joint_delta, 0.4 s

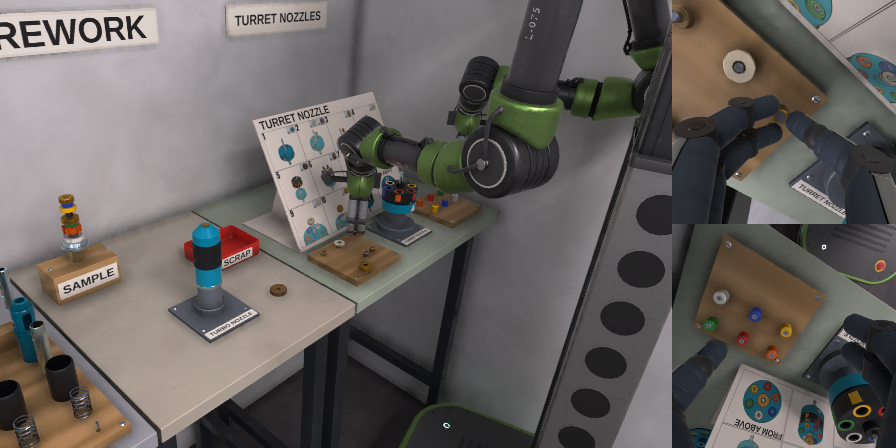R joints -3 -34 125 -38 -79 -105, 274 -277 143, 0 0 -100, -36 93 0, 88, tips 0 -53 145, 12 52 147, -12 52 147. L joints -28 -4 87 31 -54 128, 414 -9 48, 0 0 -100, 37 -93 0, 3, tips 0 10 145, 12 -12 147, -12 -8 145. Torso joints 787. Base. Camera -11 961 602, 39 -80 -46, -88 -47 6

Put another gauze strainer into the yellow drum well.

R500500500500500500499t500500500i500500500m500500500 L392460665394440699497t500497499i500505498m500500500 B500500500
